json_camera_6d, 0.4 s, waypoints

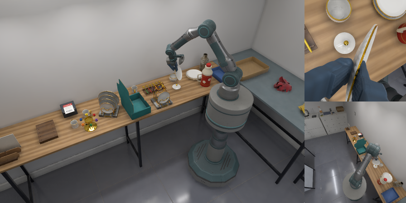R 216 -291 2125, 26 55 79, 94 4 -34, 6. Base. Camera 2283, -1 -73 -68
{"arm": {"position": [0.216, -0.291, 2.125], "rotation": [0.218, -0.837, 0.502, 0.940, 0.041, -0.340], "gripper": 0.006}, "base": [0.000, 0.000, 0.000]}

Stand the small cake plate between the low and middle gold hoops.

{"arm": {"position": [0.144, -0.257, 2.024], "rotation": [0.650, -0.621, 0.437, 0.749, 0.430, -0.504], "gripper": 0.000}, "base": [0.000, 0.000, 0.000]}
